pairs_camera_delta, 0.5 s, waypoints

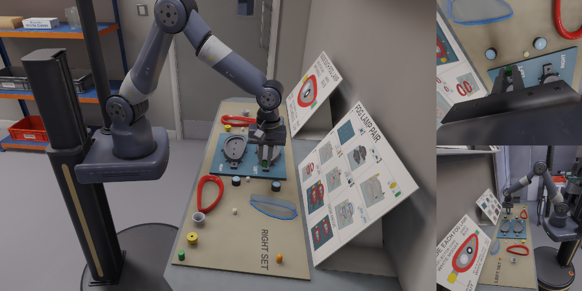R 147 50 942, 1 86 52, -99 -6 12, 15. Base. Camera 625, -1 -85 -52

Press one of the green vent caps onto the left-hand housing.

position x=+16 y=-8 z=+54 rotation rx=+0.3 ry=+0.1 rz=-0.1 grip=-7
